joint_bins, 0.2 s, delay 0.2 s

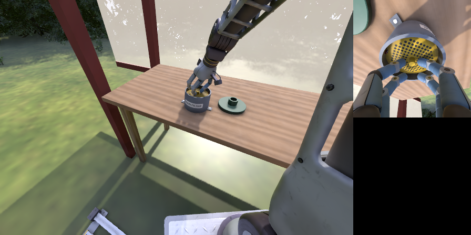R joints -1 13 110 17 38 -131, 874 60 91, 33 19 -92, -50 87 0, 24, tips 18 -21 146, 18 19 146, -18 19 146, -18 -19 146. Torso joints 195. Base. Head -3 42. Camera 333 186 394, 74 -4 -67, -5 -100 0

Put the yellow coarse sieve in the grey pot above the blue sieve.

132 124 118 120 147 133 96 128 123 128 128 134 128 128 133 128 128 123 128 128 128 128 128 128 128
